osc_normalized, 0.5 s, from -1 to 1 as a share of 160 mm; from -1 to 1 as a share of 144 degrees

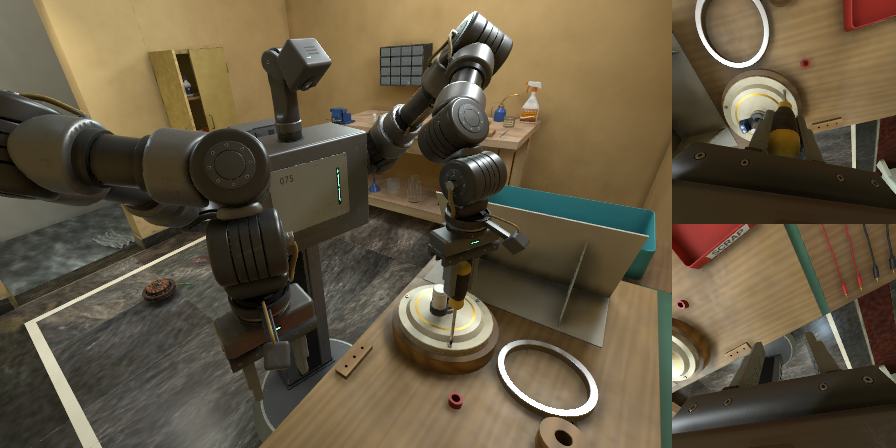R 491 -271 248, 0 0 -100, 0 -100 0, 56. L 509 79 235, 0 1 -100, -21 -98 -1, 29. Base. Camera 787 -345 634, -75 46 -48, 56 83 -7

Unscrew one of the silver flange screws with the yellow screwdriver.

[0.000, 0.000, 0.000, 0.000, 0.000, 0.000, -0.02, 0.013, -0.004, 0.000, 0.001, 0.002, -0.444, 1.00, 0.000, 0.000, 0.000]
